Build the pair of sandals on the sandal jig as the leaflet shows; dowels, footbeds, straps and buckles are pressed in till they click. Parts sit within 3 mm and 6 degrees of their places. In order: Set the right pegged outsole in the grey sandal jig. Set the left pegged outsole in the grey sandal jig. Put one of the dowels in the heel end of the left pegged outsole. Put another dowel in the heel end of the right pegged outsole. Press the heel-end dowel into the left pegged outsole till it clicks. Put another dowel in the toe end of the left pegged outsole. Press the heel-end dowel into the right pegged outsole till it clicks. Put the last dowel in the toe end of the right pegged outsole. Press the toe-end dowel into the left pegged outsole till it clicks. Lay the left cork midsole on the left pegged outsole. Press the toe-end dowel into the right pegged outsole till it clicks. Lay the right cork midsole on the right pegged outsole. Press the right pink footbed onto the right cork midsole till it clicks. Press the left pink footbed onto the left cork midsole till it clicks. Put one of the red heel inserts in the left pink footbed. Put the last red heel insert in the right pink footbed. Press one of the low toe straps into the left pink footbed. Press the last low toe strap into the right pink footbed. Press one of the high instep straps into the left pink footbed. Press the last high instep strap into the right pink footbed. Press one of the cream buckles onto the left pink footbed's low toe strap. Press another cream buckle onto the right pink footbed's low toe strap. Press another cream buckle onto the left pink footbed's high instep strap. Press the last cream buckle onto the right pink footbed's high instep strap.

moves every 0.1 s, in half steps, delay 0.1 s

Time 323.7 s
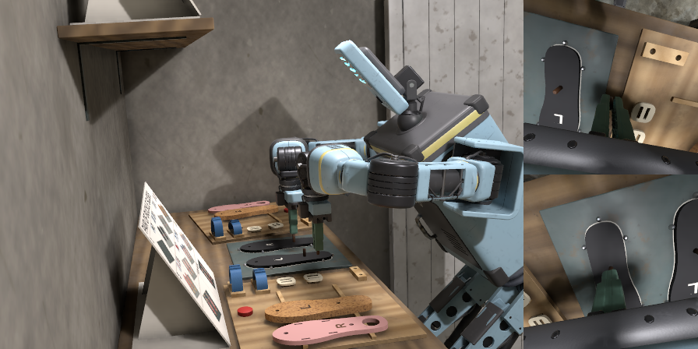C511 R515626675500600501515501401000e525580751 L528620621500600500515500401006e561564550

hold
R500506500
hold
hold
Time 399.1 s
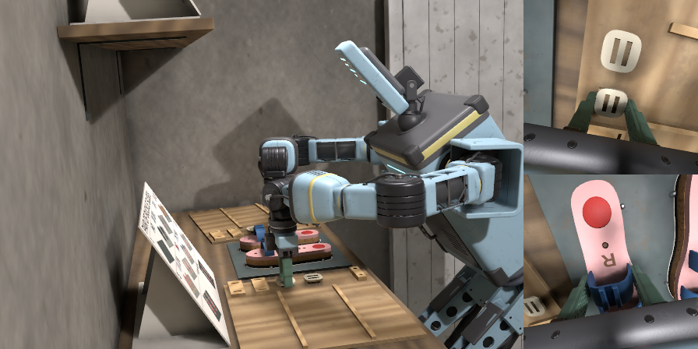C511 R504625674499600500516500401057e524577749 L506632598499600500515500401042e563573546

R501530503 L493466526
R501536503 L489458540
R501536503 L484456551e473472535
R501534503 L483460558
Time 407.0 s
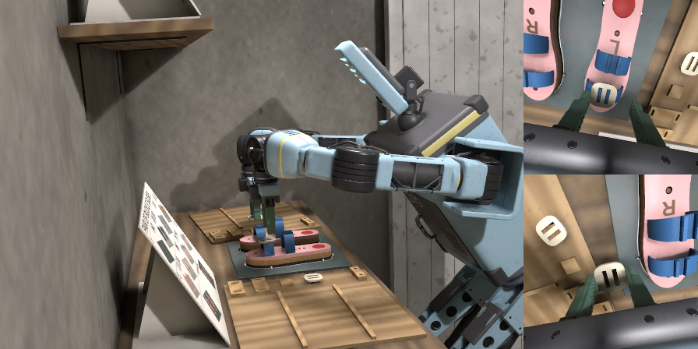C511 R488617693499600500519500402042e527573757 L500609634500600499515499401057e549560570

R510472417502504501500 L562520414
R510476417500504500500 L562532414
R507488429 L562536414500500500500e563520412
R505500451499502502500 L557536420e565516420
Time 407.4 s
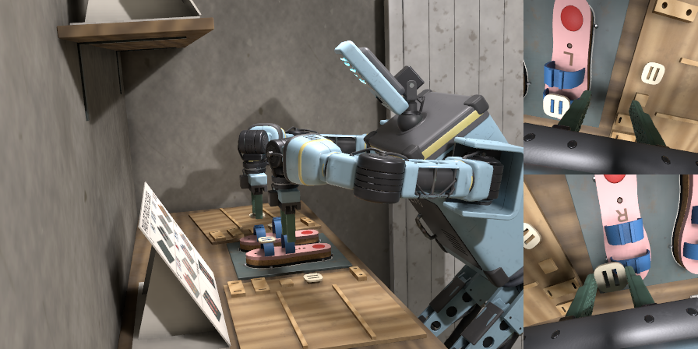C511 R490613678499600501517501401042e523571746 L511613617500600499515499401057e557563555

R503512476 L551536430e558520438
R501514491 L536534450e545518455
L518530476
L504520493500500500500
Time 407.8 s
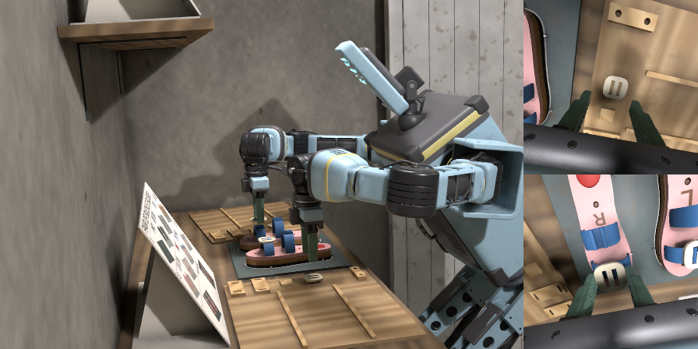C511 R491614671498600501516501401042e522572740 L522621602499600500515500401057e570568540

L501510498
hold
hold
hold
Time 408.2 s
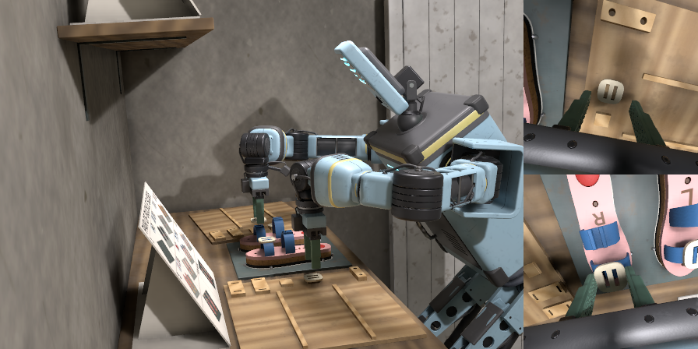C511 R491614671498600501516501401042e522572740 L522623601499600500515500401057e571569540

R500508500 L499508502
R500512500 L499520502
R499514502501500498500 L500534500
R499514502 L500540500
R500514500 L500536500
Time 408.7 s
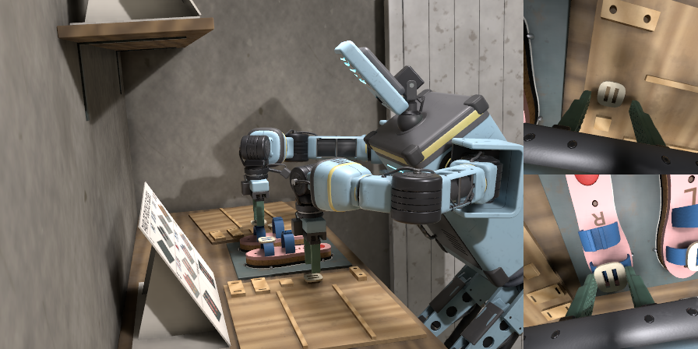C511 R490617671499600501516501401042e522573740 L522628601499600500515500401057e570572540

R501510498 L500526500
R500510500 L500514500
R500510500
hold
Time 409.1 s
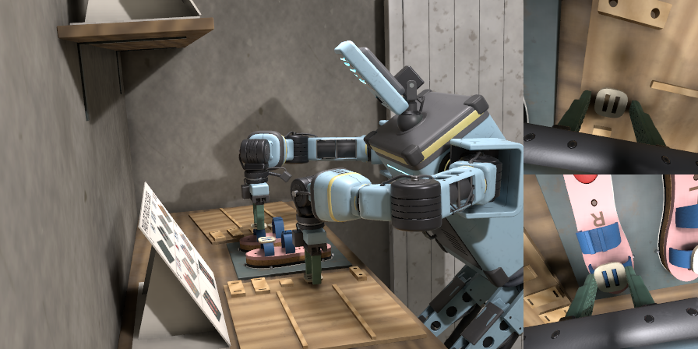C511 R491619671499600501516501401042e522574741 L522633601499600500515500401057e570573540

hold
L500500500500500500477
hold
hold
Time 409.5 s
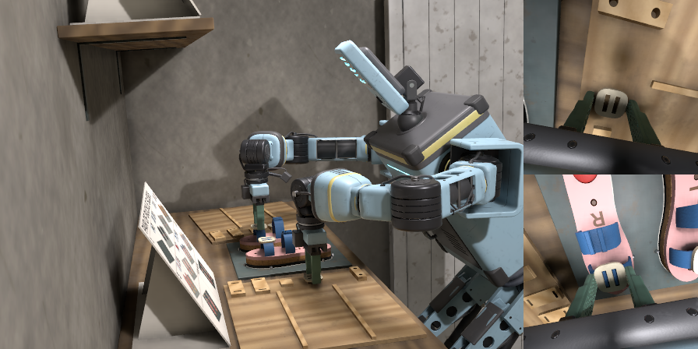C511 R491619671499600501516501401042e522574741 L522633601499600500515500401042e570573540

hold
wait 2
R501516503e501500506 L498488503
R501526503 L495476511
R502532504 L490462524
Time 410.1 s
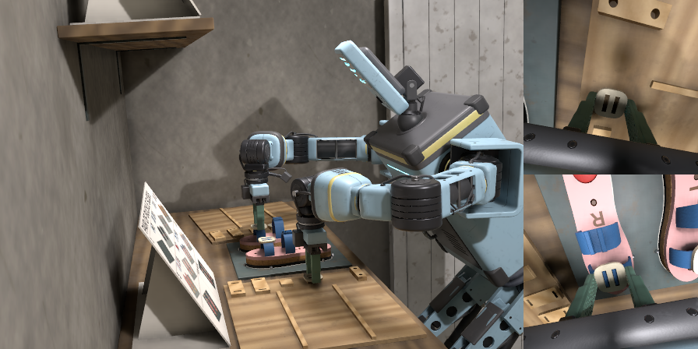C511 R491619671498600500516501401042e522574741 L522631602499600500515500401042e569572540

R502538504 L485452538e475472524
R501538503 L482448550e464468539
R501536503 L479450555e462468542
R501526503 L481464545
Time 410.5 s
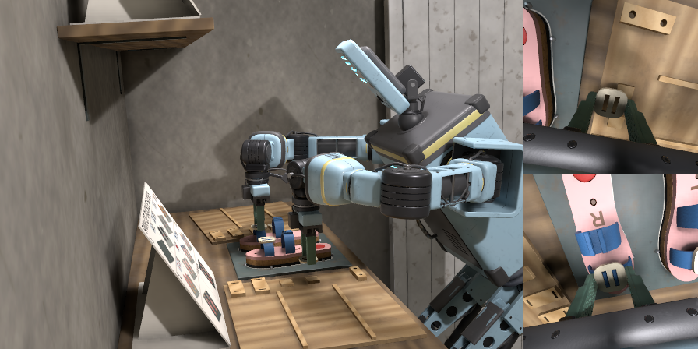C511 R491619671497600500516501401042e522574741 L520622609499600499515500401042e564568545

R501516503 L486478529
R502510501 L494490513
R500504500
R500502500
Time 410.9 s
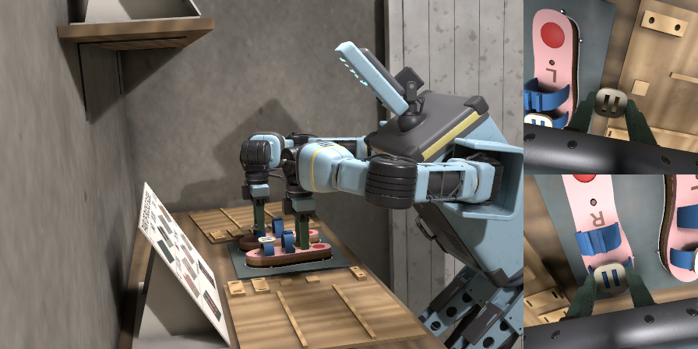C511 R491619671498600501516501401042e522574741 L518616616499600499515500401042e560564551

hold
hold
R500502500500500500512
hold
hold
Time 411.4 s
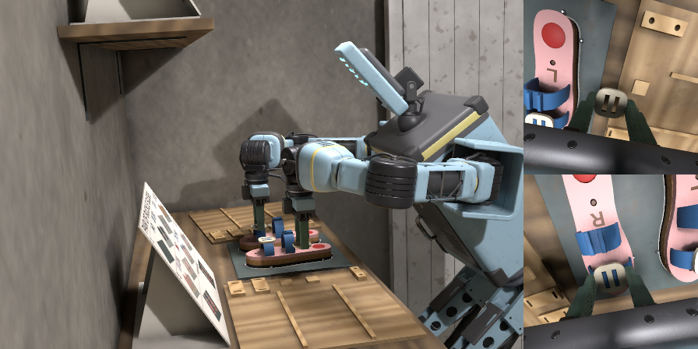C511 R491619671498600501516501401049e522574741 L518616616499600500515500401042e560564551

hold
R500494500
R500482500
R501468506500502500500 L498498503
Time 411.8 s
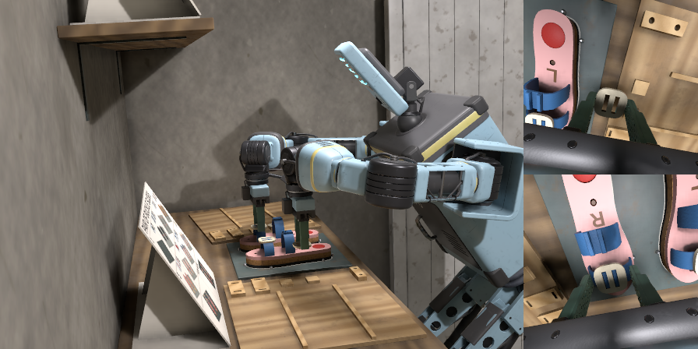C511 R491619671499600501516501401054e522574741 L518616616499600500515500401042e560564551

R505452515500506500503 L496490510
R508452536500516500500e506472528 L492484523
R515468562501532498500e515480559 L486478541
R520490581499550497500 L480476558
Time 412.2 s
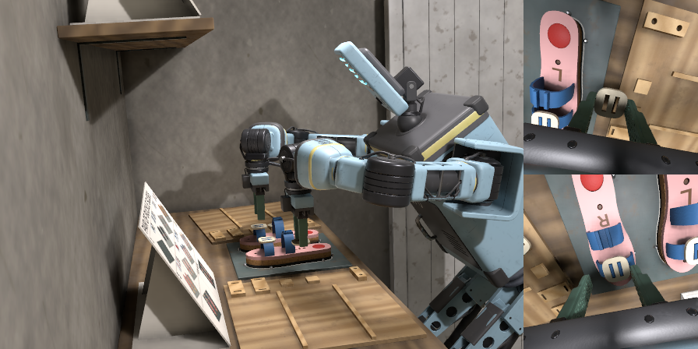C511 R492609676498600501507501400057e524569747 L516614620500600500515500401042e557562555

R521510594498566499500 L475478574
R523522595500574500500 L475482577501500498500
R523528595500578500500 L478486569
R523530595499578497500e544514584 L482496550500500500500
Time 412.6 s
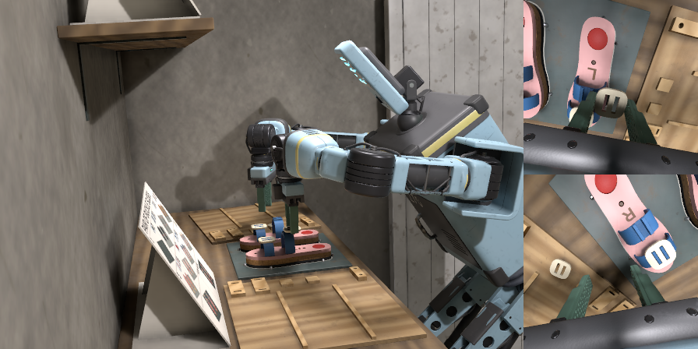C511 R497612696499600501458500409057e531572767 L511609635501600500515500401042e549560569

R524532593499572497500e551510584 L490506527
R523530588500560500500 L496510510
R518530573500544500500
R512528548500526500500
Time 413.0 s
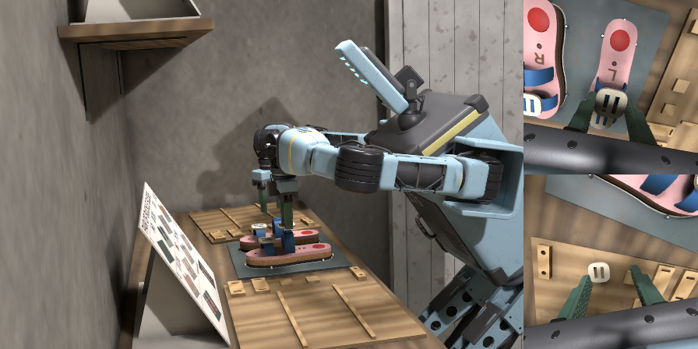C511 R501618714500600500422500437057e539574780 L510610640500600500515500401042e548561573

R506526525501512498500 L500500500
R502518508
R500508500500500500500
hold
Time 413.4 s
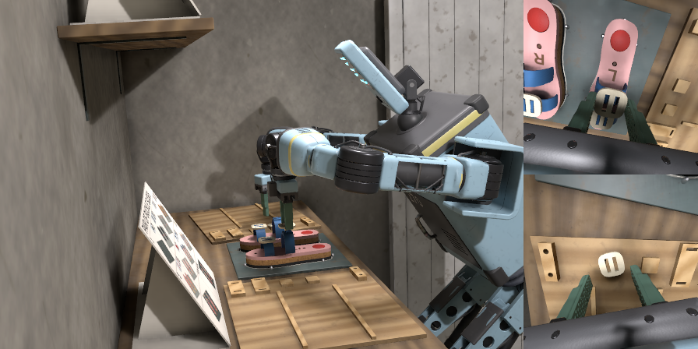C511 R503623721501600500415501447057e544577785 L510610640500600500515500401042e548561573

R500500500
hold
R500506500 L500504500
R500514500 L500508500
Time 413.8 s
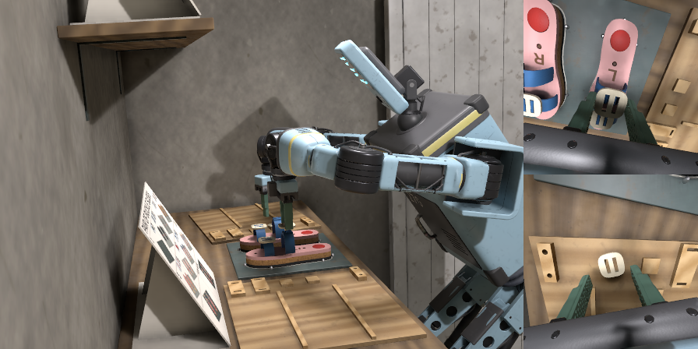C511 R503623721500600500415500447057e544577785 L510610640500600500515500401042e548561573

R498526499 L500512500
R499538497 L500514500
R499540497 L500514500
R500530500 L500512500
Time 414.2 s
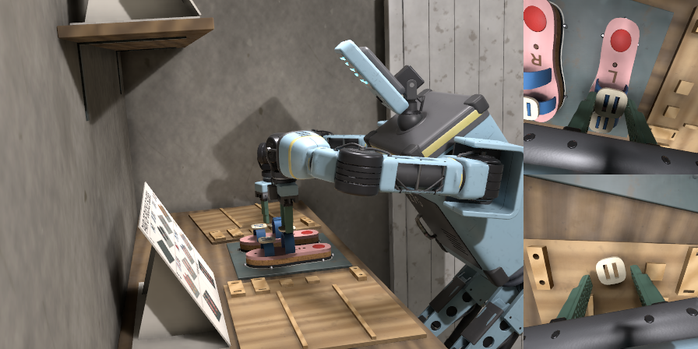C511 R503631720500600500415500447057e544580785 L510613640500600500515500401042e547562572

R500520500 L500510500
L500510500
L500508500
hold
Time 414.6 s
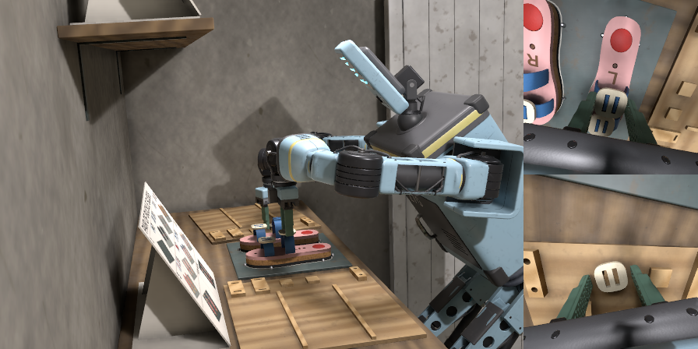C511 R503633720500600500415500447057e544581785 L510615640500600500515500401042e547563572

L500506500
R500500500500500500477
hold
hold
hold
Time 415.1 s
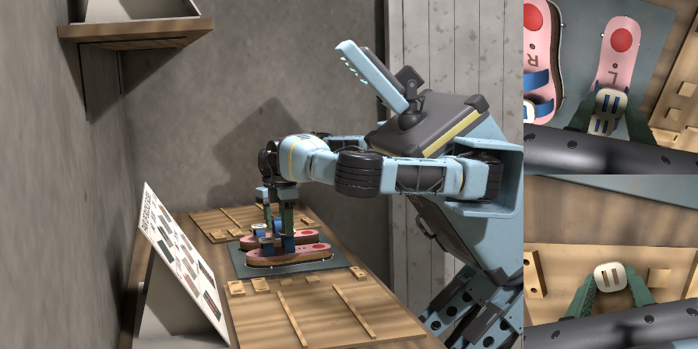C511 R503633720500600500415500447042e544581785 L510615640500600500515500401042e547563572

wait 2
R499490497 L501516498
R501476491500498500500 L501526498
R499460476500490500500 L502532497
R498450458500478500500e475474472 L502536497
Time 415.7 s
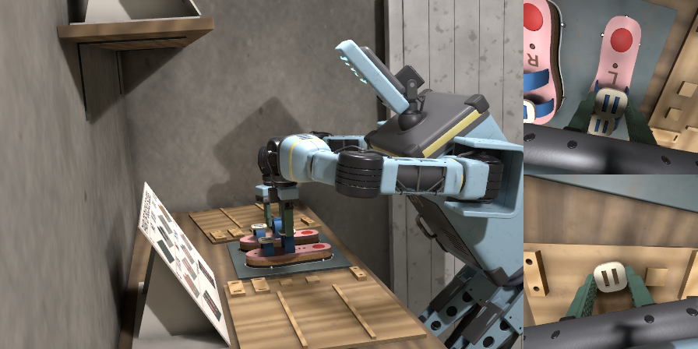C511 R504630719500600500416500446042e543579784 L510615640499600500515500401042e547564572

R499446438501458498500 L501536498e498512499
R501448420501442498500 Le498510499
R500456415500434500500 L501526498
R500464422500434500500e465480440 L501516498
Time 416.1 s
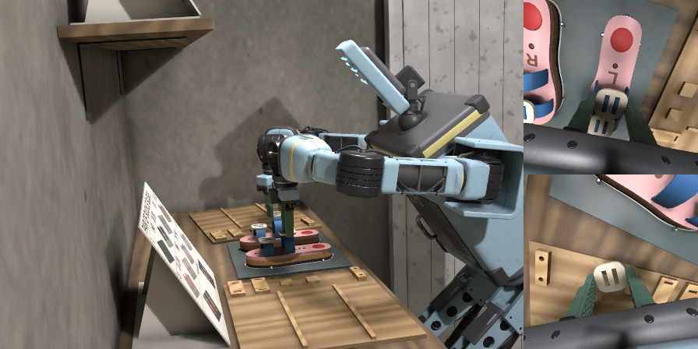C511 R504618705500600501439501420042e534575772 L510615640499600500515501401042e548563572

R497474444500450500500 L500508500
R499486464500468500500 L500502500
R501496484498484499500
hold
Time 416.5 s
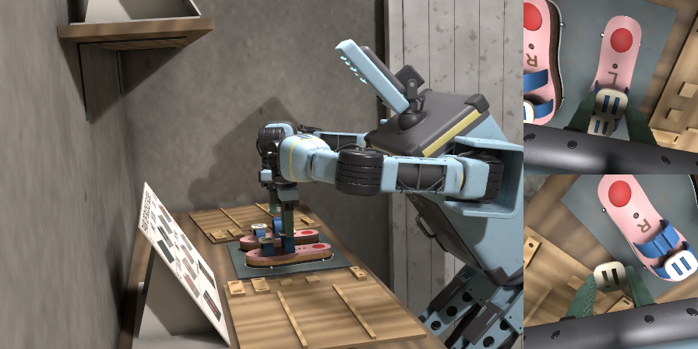C511 R504614694500600501467501406042e530572765 L510615640500600500515500401042e548562572

L500500500
hold
L500500500498500499512
hold
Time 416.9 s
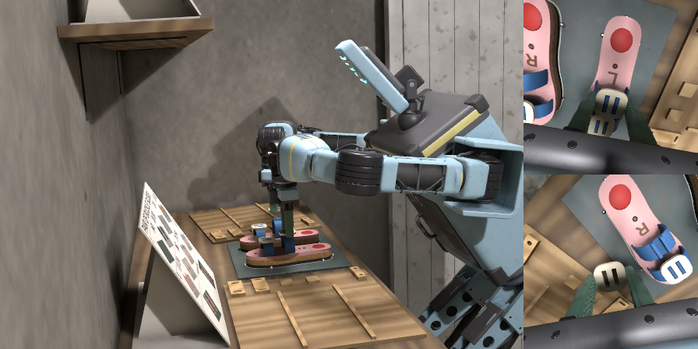C511 R504613694500600500469500405042e530572765 L510615640500600500515500401043e548562572

hold
hold
hold
R500494493500498500500 L500488500
R500486486500494500500 L502474494500500500540
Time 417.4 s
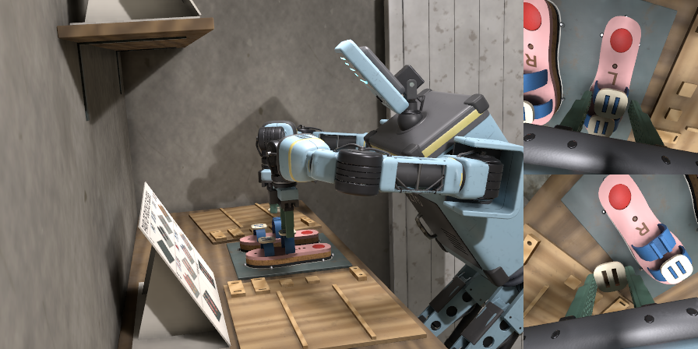C511 R504613694500600500469500405042e530572764 L510615640500600499515499401054e548562573

R502484475500486500500 L504456474500500500540
R502488466500478500500 L508444450502500501540
R501490461502472501500 L512450425503500499540
R501492461502468501500 L514466407
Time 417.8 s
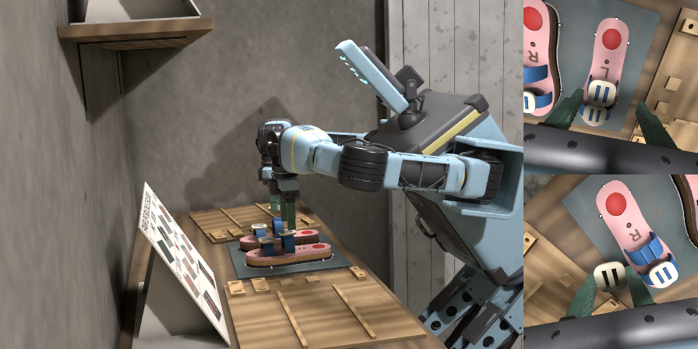C511 R504610688500600500481500402042e527570758 L511605633500600500515500401091e552558565

R501494461500466500500 L516478396
R501496461500468500500 L515486394e553502427
R501498461500472500500 L514490403e551502438
R499500464500476500500e491492469 L512492413e548502447
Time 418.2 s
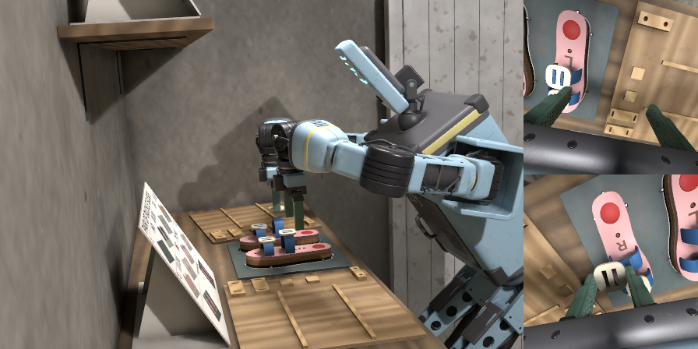C511 R504609679500600501506501400042e525570750 L514601611500600500515500401110e563559549

R500506474500484500500 L509494437
R500510486 L506496461499502502500
R500510496498498499500 L503500483
hold
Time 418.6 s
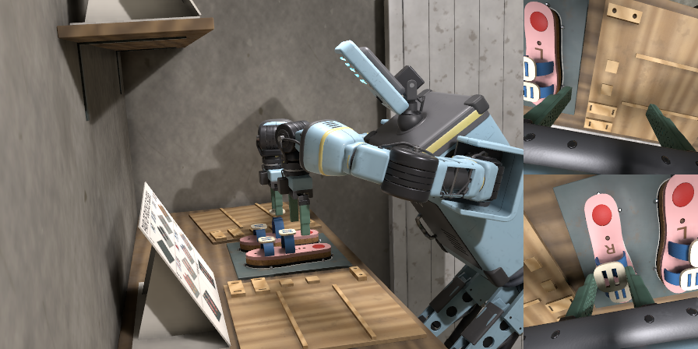C511 R504610674500600501515501401042e524570747 L516599598500600500514500401110e569559543

hold
R500500500
R500502500
R500506500
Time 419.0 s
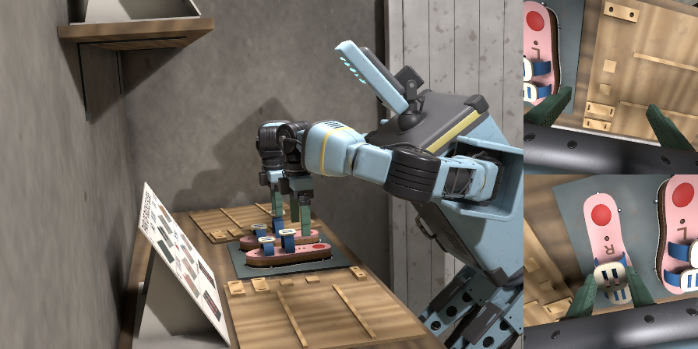C511 R504611674501600500516500401042e524570747 L516600598500600500514500401110e569559543

R500512500
R500514500
R500512500
R500510500
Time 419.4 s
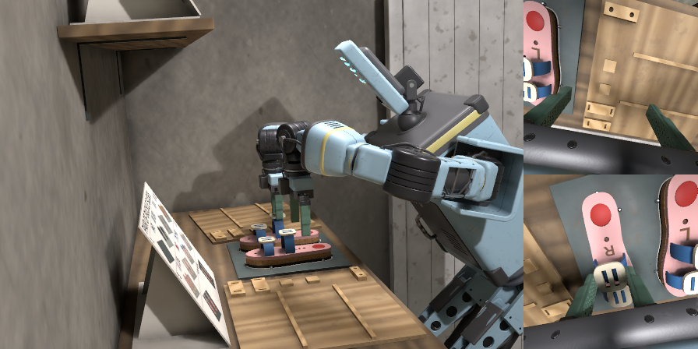C511 R504613674501600500516500401042e524571747 L516600598500600500514500401110e569559543

R500510500
R500510500
R500510500
hold
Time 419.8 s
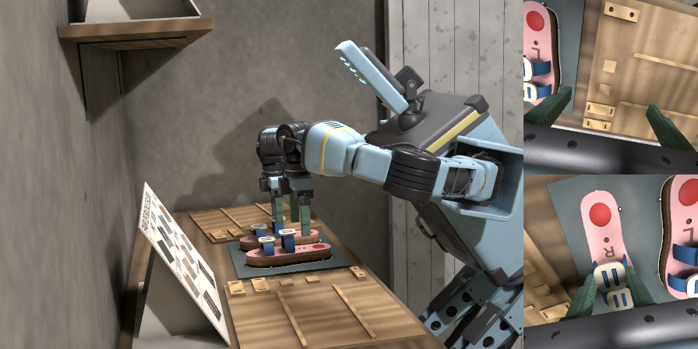C511 R504615674500600500516500401042e524572748 L516600598500600500514500401110e569559543

R500506500
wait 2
R500516500
R499524502
R501532503
R501536503
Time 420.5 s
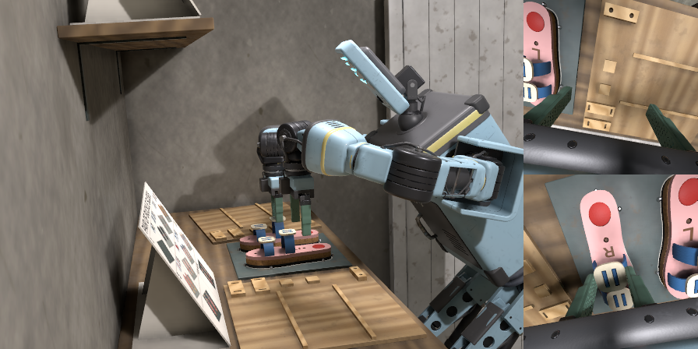C511 R504615674499600500516500401042e524573748 L516599598500600500514500401110e569559543

R501536503
R501534503
R499526502
R500516500
R500510500
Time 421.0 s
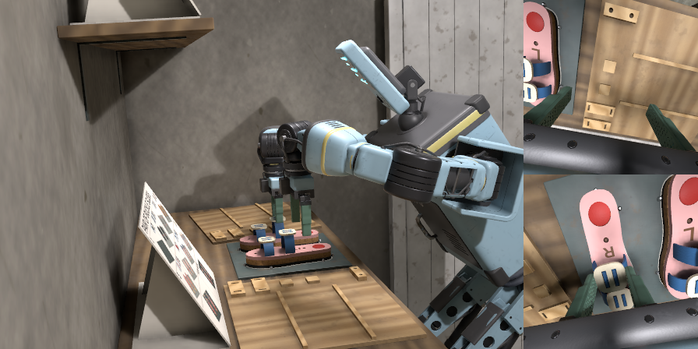C511 R504615674500600500516500401042e524573748 L516600598500600500514500401110e569559543

R500504500
R500502500
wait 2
R500502500502500501512
hold
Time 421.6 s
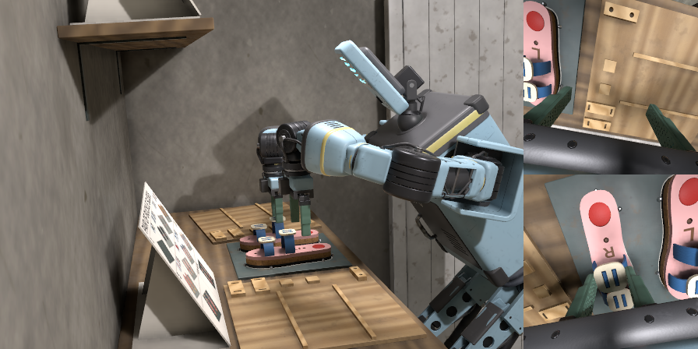C511 R504615674500600500515500401042e524573748 L516600598500600500514500401110e569559543

hold
hold
R500494500
R499482502
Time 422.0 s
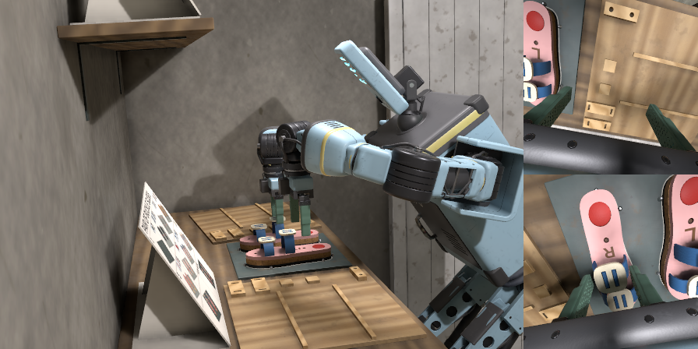C511 R504615674500600501515501401054e524573748 L516600598500600500514500401110e569559543

R498464515500500500540
R496448536500500500540e509468527
R492448561500500500540e519450552
R488458587500500500534e527462569
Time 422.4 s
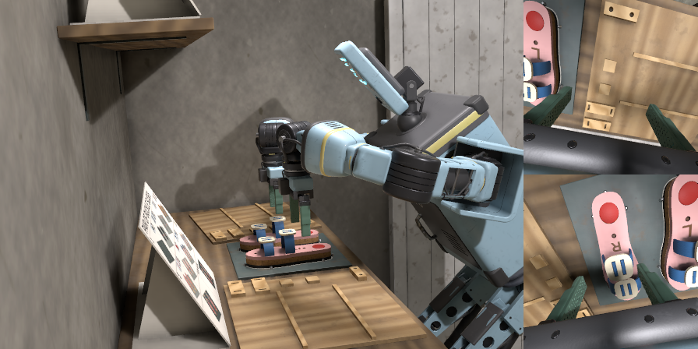C511 R503606682500600501516501401090e526566753 L516600598500600500514500401110e569560543

R485468602e534482581
R485482606
R484490604501502498500
R485492595
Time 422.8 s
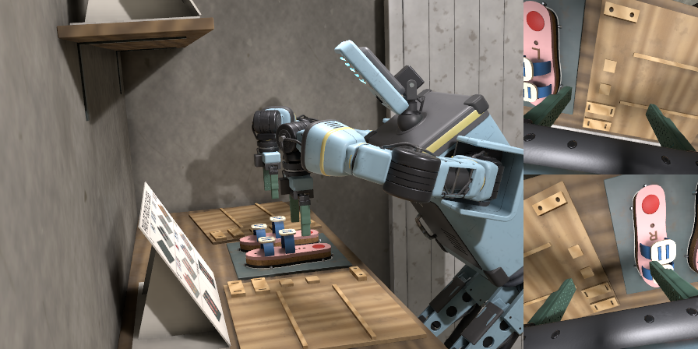C511 R500601704500600500515500401109e534565771 L516600598500600500514500401110e569559543

R488492575
R491494551
R496498528
R498500511
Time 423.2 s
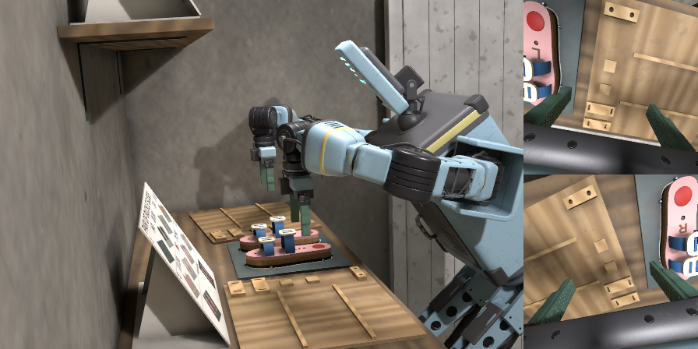C511 R498600716500600500515500401109e539566778 L516600598500600500514500401110e569559543

hold
hold
hold
hold
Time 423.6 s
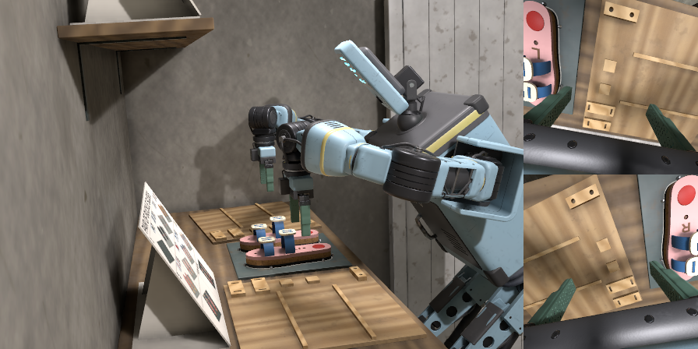C511 R498600716500600501515501401109e539566778 L516600598500600500514500401110e569559543

hold
hold
hold
hold
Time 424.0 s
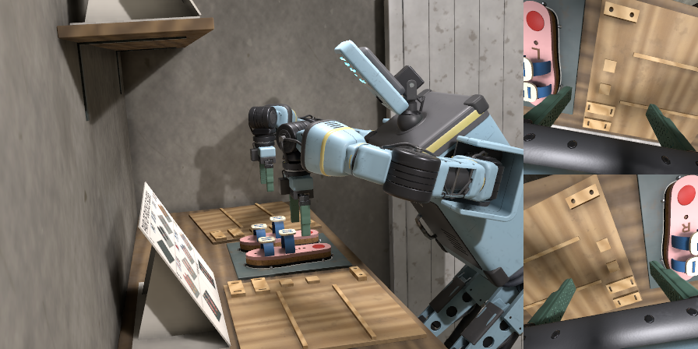C511 R498600716500600501515501401109e539566778 L516600598500600500514500401110e569559543

done
